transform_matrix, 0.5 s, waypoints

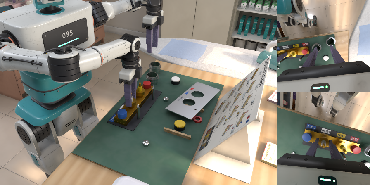R 346 120 69, 0 0 -100, -33 95 0, 44. L 245 407 171, 0 0 -100, -20 98 0, 56. Base. Camera 944 -595 762, -50 65 -57, 79 62 0
right matrix: -0.945 -0.326 0.000 0.346 -0.326 0.945 -0.004 0.120 0.001 -0.004 -1.000 0.069; gripper: 0.044
left matrix: -0.979 -0.203 0.000 0.245 -0.203 0.979 -0.005 0.407 0.001 -0.004 -1.000 0.171; gripper: 0.056
base: 0.000 0.000 0.000

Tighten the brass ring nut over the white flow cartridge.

right matrix: -1.000 0.018 -0.001 0.346 0.018 1.000 -0.004 0.120 0.001 -0.004 -1.000 0.069; gripper: 0.034
